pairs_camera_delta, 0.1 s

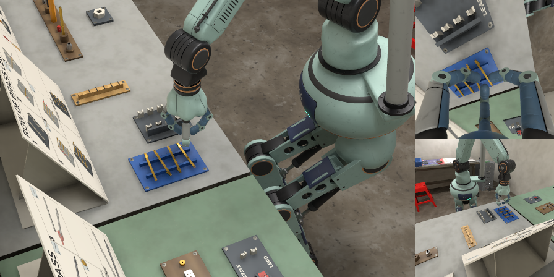R -50 -6 1617, -4 70 72, 86 38 -33, 17, tips 0 -16 132, 14 8 133, -14 8 132. Camera 2005, 4 -70 -71

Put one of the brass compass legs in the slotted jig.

position x=+0 y=+11 z=+0 rotation rx=-0.2 ry=-0.1 rz=+0.1 grip=+1 thumb thumb_x=+0 thumb_y=+0 thumb_z=+0 index index_x=+1 index_y=+0 index_z=+0 middle middle_x=+0 middle_y=+0 middle_z=+0
